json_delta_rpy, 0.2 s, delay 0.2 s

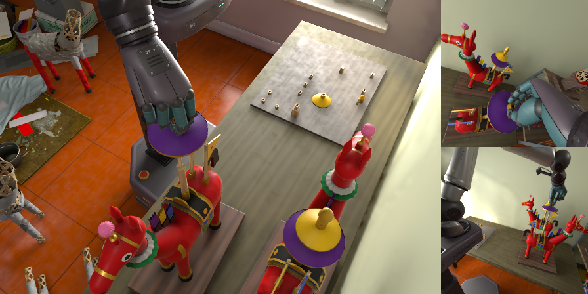R 448 -383 1234, -1 0 -100, 96 -28 -1, 9, tips 15 33 124, 24 57 125, 6 56 126, -10 41 61, -21 40 55. Base. Camera 734 -622 1672, -37 45 -81, 77 63 0

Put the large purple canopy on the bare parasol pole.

{"arm": {"position": {"x": 0.1, "y": 0.4, "z": -0.3}, "grip": 0.00}}
